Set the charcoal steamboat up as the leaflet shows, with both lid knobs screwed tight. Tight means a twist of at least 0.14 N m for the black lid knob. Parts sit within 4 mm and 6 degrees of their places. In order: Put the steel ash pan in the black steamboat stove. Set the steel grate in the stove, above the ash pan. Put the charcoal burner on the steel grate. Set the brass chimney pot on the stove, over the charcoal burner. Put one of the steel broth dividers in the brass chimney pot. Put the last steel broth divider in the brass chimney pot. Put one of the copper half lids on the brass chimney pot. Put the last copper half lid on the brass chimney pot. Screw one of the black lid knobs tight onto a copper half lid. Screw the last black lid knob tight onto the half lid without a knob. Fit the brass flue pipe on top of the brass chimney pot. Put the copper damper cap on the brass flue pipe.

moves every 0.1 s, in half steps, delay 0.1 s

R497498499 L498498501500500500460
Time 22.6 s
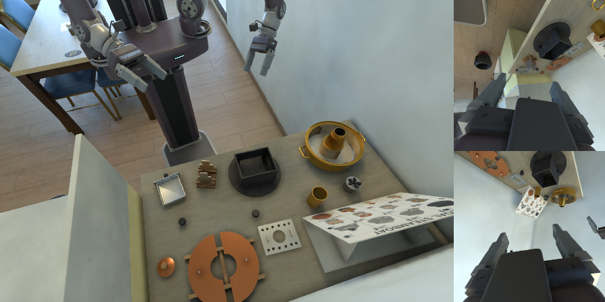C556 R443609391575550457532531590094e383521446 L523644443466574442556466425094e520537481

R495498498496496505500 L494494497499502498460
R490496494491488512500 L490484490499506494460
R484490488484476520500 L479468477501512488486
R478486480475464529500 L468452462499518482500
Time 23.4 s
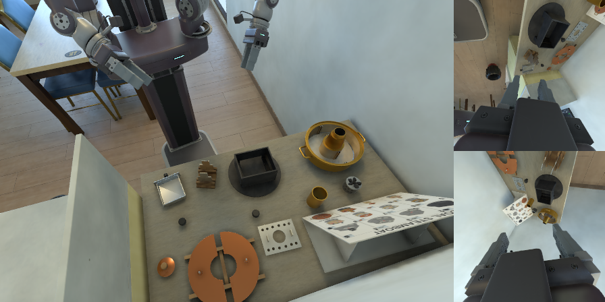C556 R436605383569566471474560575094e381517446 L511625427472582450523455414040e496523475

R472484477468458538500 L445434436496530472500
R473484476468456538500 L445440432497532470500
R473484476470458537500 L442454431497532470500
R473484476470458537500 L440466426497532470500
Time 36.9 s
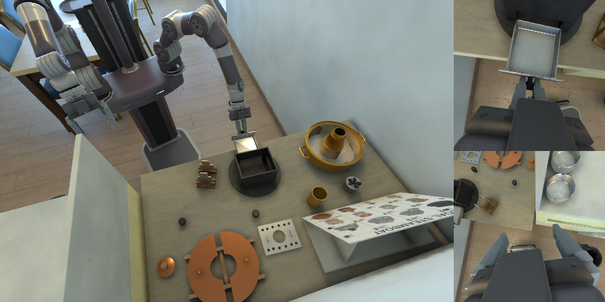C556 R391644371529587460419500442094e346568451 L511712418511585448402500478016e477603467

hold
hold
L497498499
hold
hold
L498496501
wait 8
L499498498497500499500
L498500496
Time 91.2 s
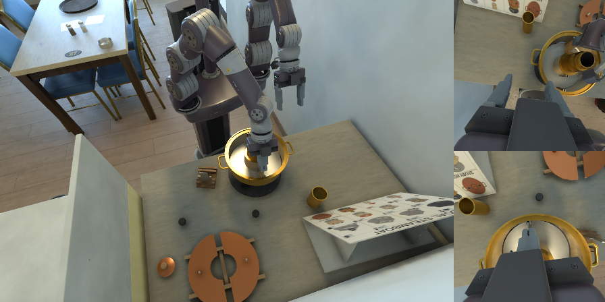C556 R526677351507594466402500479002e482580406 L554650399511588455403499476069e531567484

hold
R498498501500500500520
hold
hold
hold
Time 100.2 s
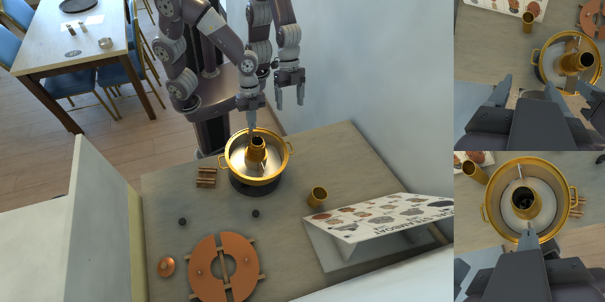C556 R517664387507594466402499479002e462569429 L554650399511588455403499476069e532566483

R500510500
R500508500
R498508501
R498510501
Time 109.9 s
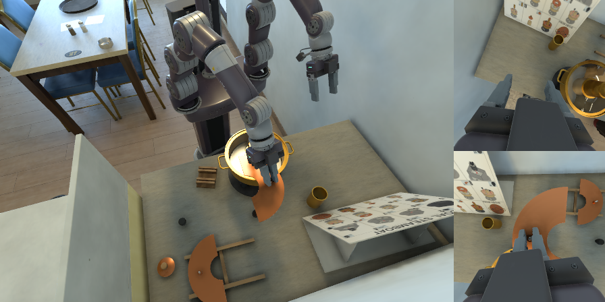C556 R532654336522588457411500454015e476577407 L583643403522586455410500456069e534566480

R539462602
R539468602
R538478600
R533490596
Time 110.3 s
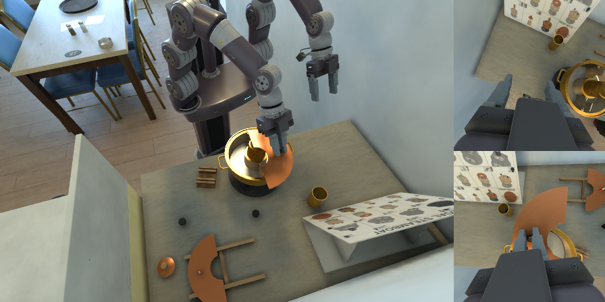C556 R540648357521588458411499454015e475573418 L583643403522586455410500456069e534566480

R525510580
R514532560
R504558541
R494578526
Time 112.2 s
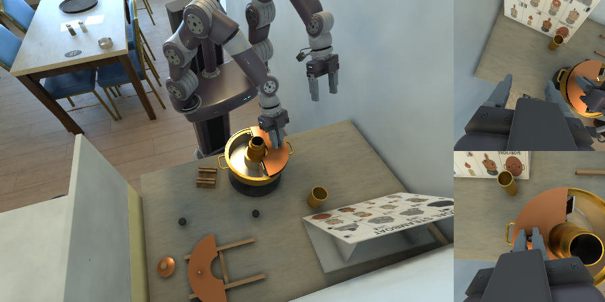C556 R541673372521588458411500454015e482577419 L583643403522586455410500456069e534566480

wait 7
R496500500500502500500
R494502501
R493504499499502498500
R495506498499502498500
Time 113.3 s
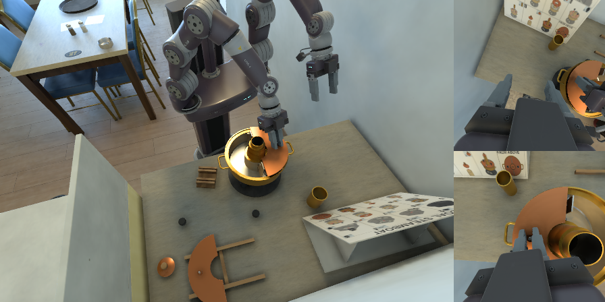C556 R541674372521588458411500455015e482577419 L583643403522586455410500456069e534566480

R496508500500502500500
R496508502
R498508501
R498508501
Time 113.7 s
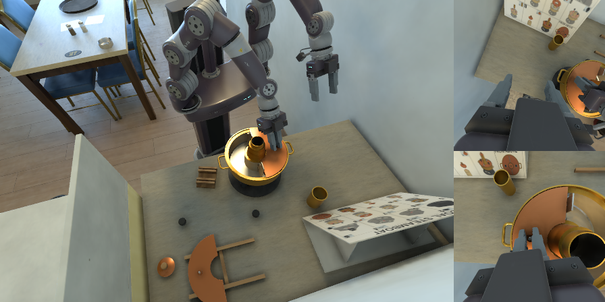C556 R540676372521588458410500456015e483578418 L583643403522586455410500456069e534566480

R498508501
R498506501
R498498501
hold
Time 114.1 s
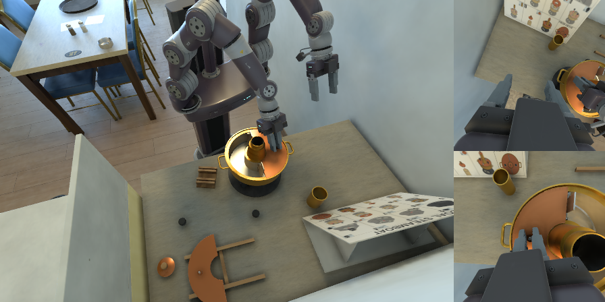C556 R540677372521588458410500456015e484579418 L583643403522586455410500456069e534566480

R498498501
hold
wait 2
R498498501500500500517
hold
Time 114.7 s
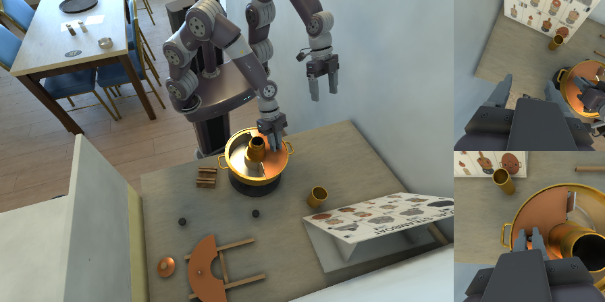C556 R540677372521588458410500456031e484579418 L583643403522586455410500456069e534566480

hold
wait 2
R497490504
R497476506
R497458506
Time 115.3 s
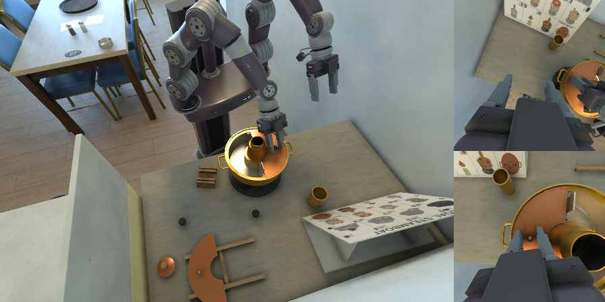C556 R540675372521588458410500456032e482577419 L583643403522586455410500456069e534566480

R496444502
R498444488
R498456467500502500504
R490472444500506500500
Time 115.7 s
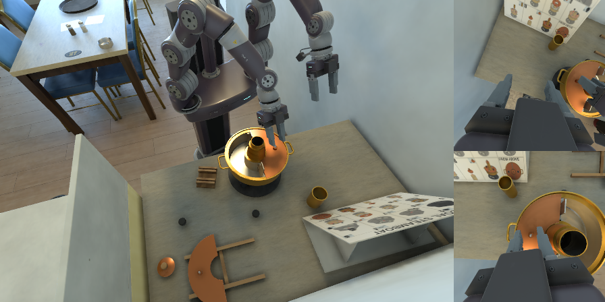C556 R540664369521588458410500456036e478574420 L583643403522586455410500456069e534566480

R477486428500508500500
R461500419500510500500
R447512415498514501500
R438520418498514501500
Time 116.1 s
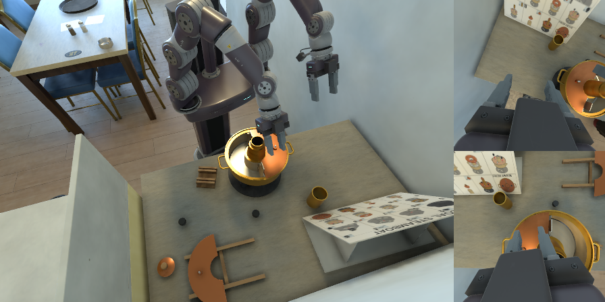C556 R534663354518589457408500462036e477576413 L583643403522586455410500456069e534566480

R433526422497514499500
R430530424497514499500
R429532427498512501500
R429532427498512501500
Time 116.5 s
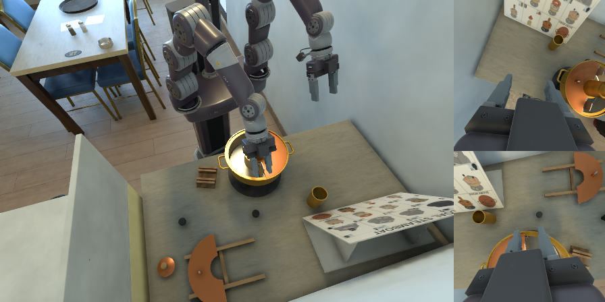C556 R520669337514588455404501471036e476578404 L583643403522586455410500456069e534566480

R431534426498512501500
R433534427498512501500
R433534427500512500500
R434534424500512500500
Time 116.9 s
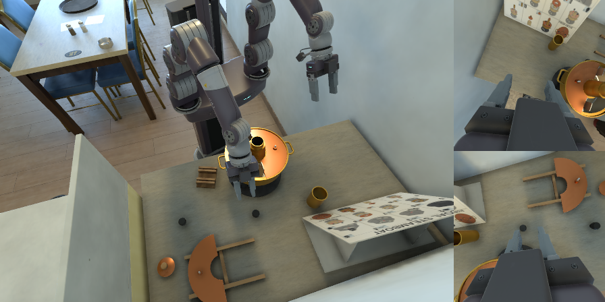C556 R506677320510589454402500480036e473584392 L583643403522586455410500456069e534566480

R436534423498512501500
R436534423498512501500
R437532425498512501500
R439532424498512501500
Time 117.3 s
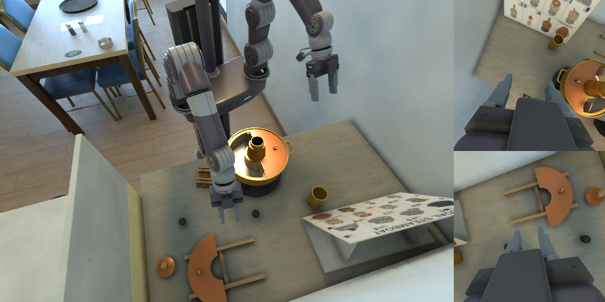C556 R491686301505589454401500489036e470593380 L583643403522586455410500456069e533566480

R439534424497512499500
R437534425497512499500
R436534428498512501500
R437532434498510501500
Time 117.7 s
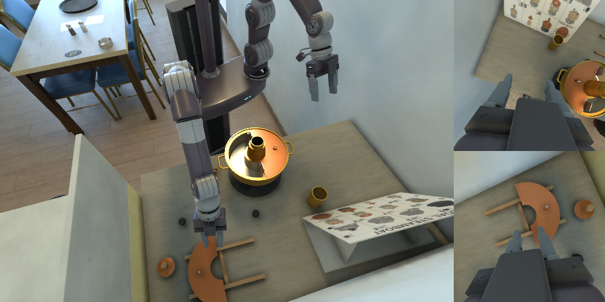C556 R479692286502589454400501497036e464606368 L583643403522586455410500456069e533566480

R444528442496510502500
R458522459
R472512474498504501500
R487504489
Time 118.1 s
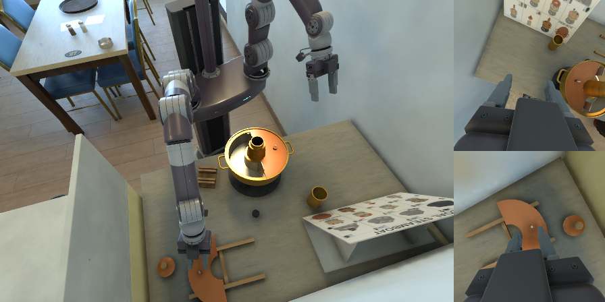C556 R469698274499589454400500503036e460616362 L583643403522586455410500456069e533566480

R497500499
hold
hold
hold
hold
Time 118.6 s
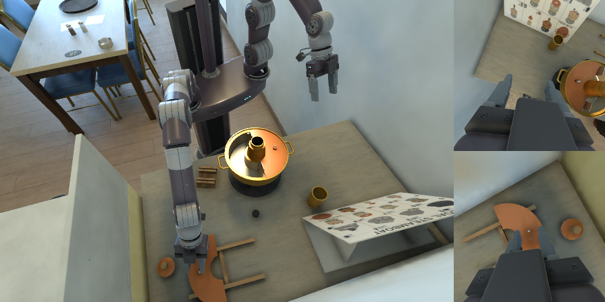C556 R468699273498588453400500503036e460616361 L583643403522586455410500456069e533566480

hold
R501496502
hold
R501498502
hold
R501498502
R503506501
R504520498
R505542493
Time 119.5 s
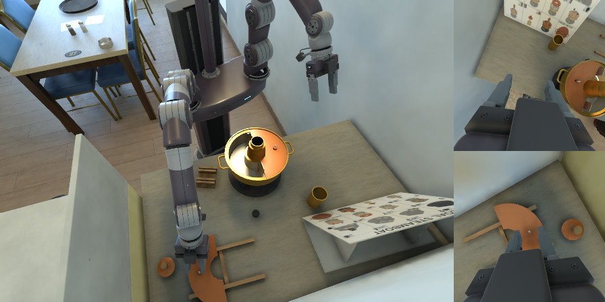C556 R468700273498588453400500503036e461618361 L583643403522586455410500456069e533566480

R506558490
R504554491
R502536495
R500516500
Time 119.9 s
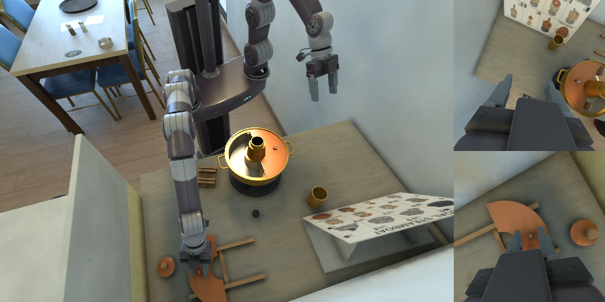C556 R469712271498589454400500503036e461628358 L583643403522586455410500456069e533566480

R499502503
R499498503
R499498503499502498464
hold
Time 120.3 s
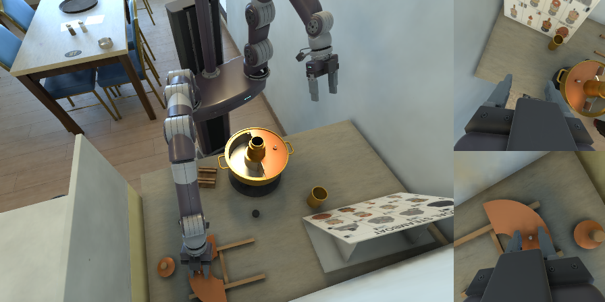C556 R469713271498588453400500504036e461628357 L583643403522586455410500456069e533566480

R501496502500500500500
hold
hold
hold
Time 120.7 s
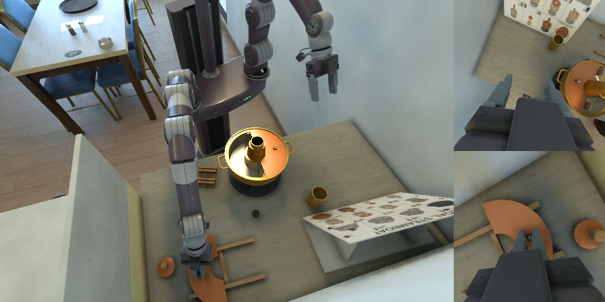C556 R469713271498588453400500504015e461628357 L583643403522586455410500456069e533566480

hold
hold
R499496503
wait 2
R499482503
R499466503
R502448508
R504434520
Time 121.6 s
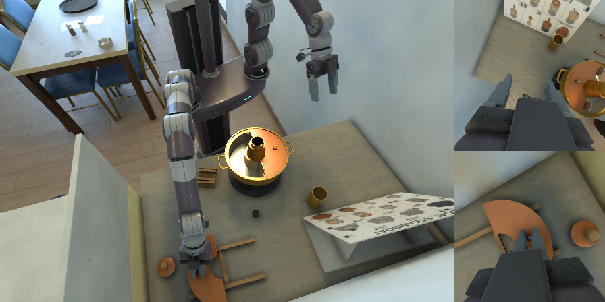C556 R469707271498588453400500504015e461623359 L583643403522586455410500456069e533566480

R508424541
R515424562
R519428578
R523436585
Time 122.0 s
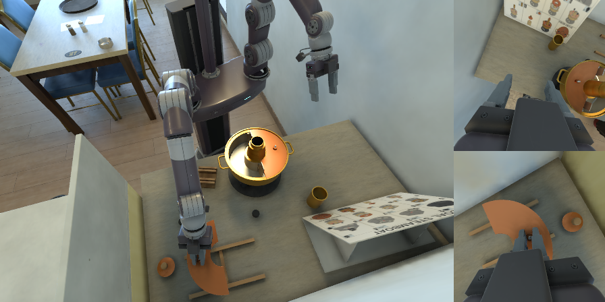C556 R472690285498588452400500504015e462604368 L583643403522586455410500456069e533566480

R526440590
R528444594503502501500
R530444593
R530446593
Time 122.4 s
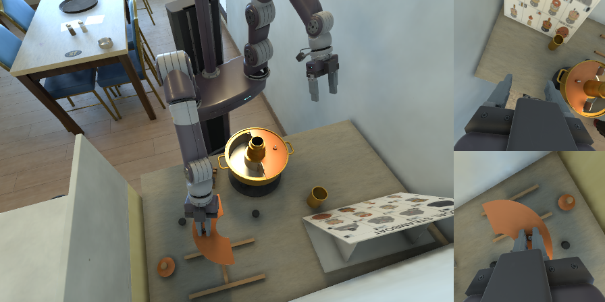C556 R478678305498588453400500505015e464588384 L583643403522586455410500456069e533566480

R530448593
R529448591
R530448593500500500500
R529448596
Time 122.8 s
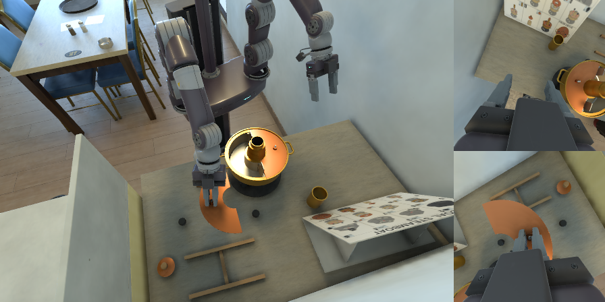C556 R483668322497588452400500505015e464577402 L583643403522586455410500456069e534566480

R529450596502500499500
R529452596
R530458598502502499500
R530468598e477480567
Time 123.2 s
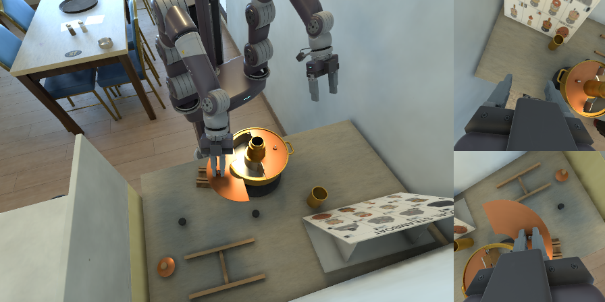C556 R490658343497588452400500506015e460571420 L583643403522586455410500456069e534566480

R532484589e481486549
R534500580e488494532
R533524562e501502511
R534544546e519506492
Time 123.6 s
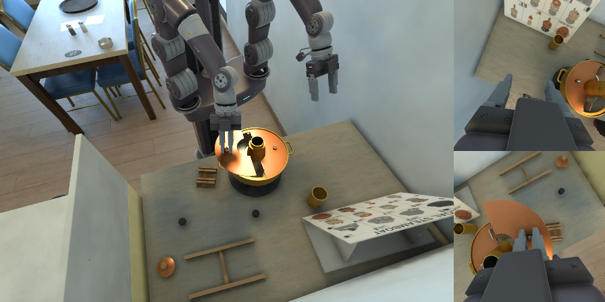C556 R497659361497588452400500506015e458569427 L583643403522586455410500456069e534566480

R530556527e532510478
R524560514e538512473
R513548507
R505532504
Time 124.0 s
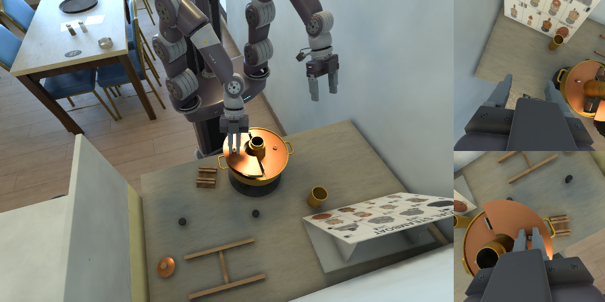C556 R501670363497588453400499506015e465571423 L583643403522586455410500456069e534566480

R499514503
R499504503
hold
hold
hold
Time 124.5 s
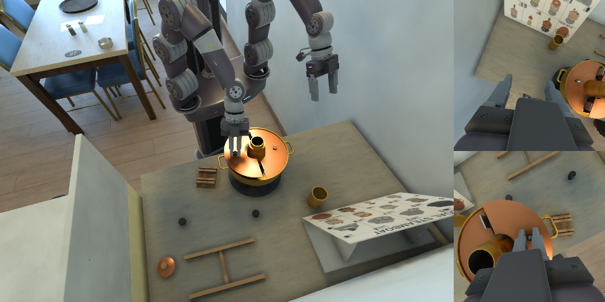C556 R501672364497588453400500506015e466572422 L583643403522586455410500456069e534566480

hold
R498498501
R497500499
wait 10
R501500502
R504502503
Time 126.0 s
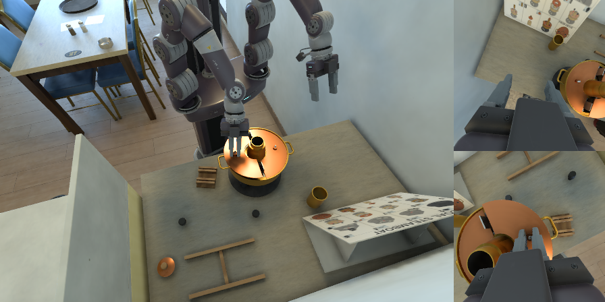C556 R501672363497588453400500506015e466572422 L583643403522586455410500456069e534566480

R505504504
R505504504502500499500
R506504503
R506506503
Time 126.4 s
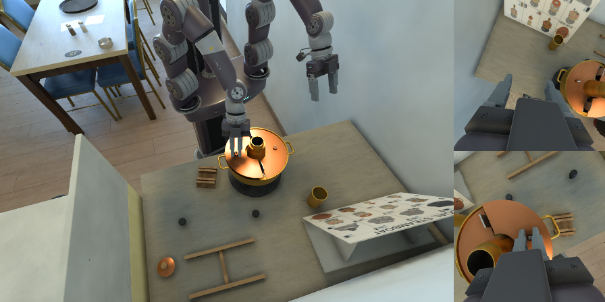C556 R503674364497588453400500506015e467573421 L583643403522586455410500456069e534566480

R502508504
R501508502
R500508500
R498508501
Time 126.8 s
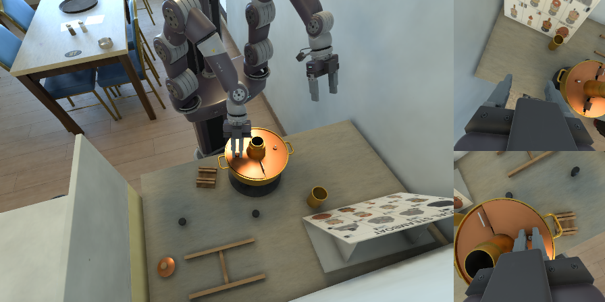C556 R503676364497588453400500506015e469574420 L583643403522586455410500456069e534566480

R498508501
R499506503
R498498501
R498498501
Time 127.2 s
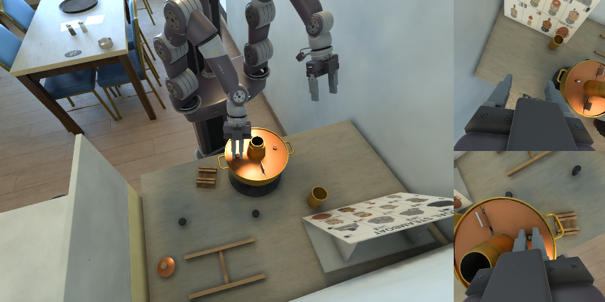C556 R503677364497588453400500506015e469574419 L583643403522586455410500456069e534566480

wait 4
R498498501500500500517
hold
R499498503
hold
hold
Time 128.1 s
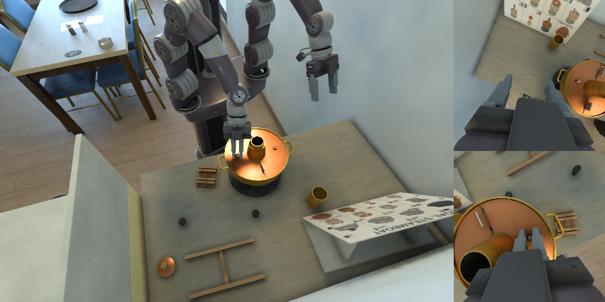C556 R503677364497588453400500506032e469574420 L583643403522586455410500456069e534566480

hold
L498498501500500500514
R499492503 L501508497
R498482505 L505520493
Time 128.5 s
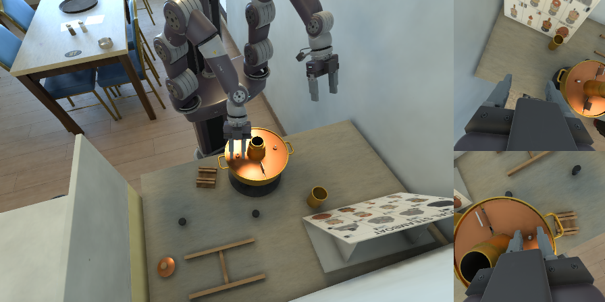C556 R503676365497588453400500506032e469574420 L583643403522586455410500456083e534566479

R500464504500496500500 L513542482
R499448503500490500500 L519566472
R499446489498480501500 L524582464
R497452470498472501500 L527594461
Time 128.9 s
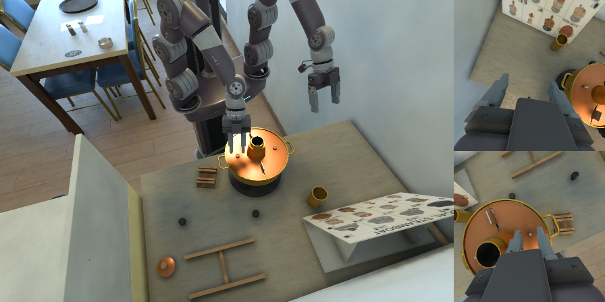C556 R503665363503588453400500495032e463570424 L588659396522587455410500456083e542568468

R498466449500466500500 L528596460
R496478434498460501522 L529600457
R497490431496460500500 L529596457
R497500436497460499500 L528596460
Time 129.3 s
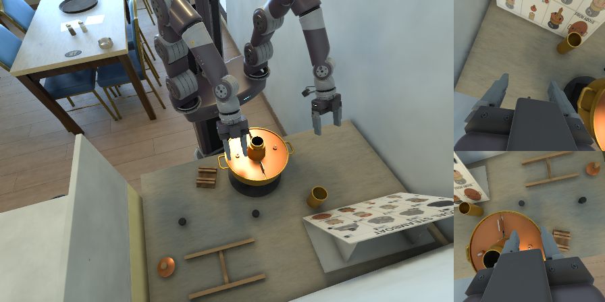C556 R503662351515588455405500470054e461569421 L594678387522587455410500456083e554578451

R496508438497460499500 L528596460
R498514442496464500500 L528594460
R498514454496470500500 L527590461
R498510467497478499500 L526584463
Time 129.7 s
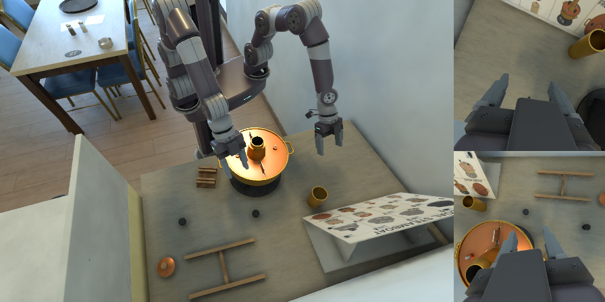C556 R503665338528587459417500444054e463572411 L602702377522587456410500456083e563597440

R500504484497488499500 L520562473
R499502498498494501500 L511538483
L505516493
R499498503 L501504497
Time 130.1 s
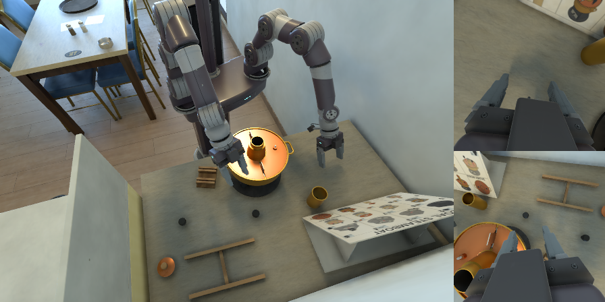C556 R503665336529587460419500441054e463572408 L604710374522587455410500456083e566607435

hold
hold
R499498503
R499494503 L501494502
R499482503e502484499 L499482503e502484499
